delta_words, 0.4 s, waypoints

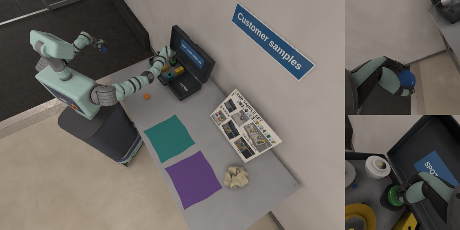R -18 1105 1068, 1 100 1, 56 -1 83, 1, tips 12 32 104, 17 46 105, 3 46 105. L -599 1034 1125, 0 100 0, -48 0 -88, 44, tips 13 -11 104, 18 -67 105, 3 -69 105. Base. Camera 1207, -1 90 44, 100 2 0

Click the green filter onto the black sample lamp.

R left 1 down 19 near 3 tipnear 1 open 3t500499500i500502501m500502501 L right 1 away 1 tipaway 0 close 15t502482497i499511499m500506499 B500500500
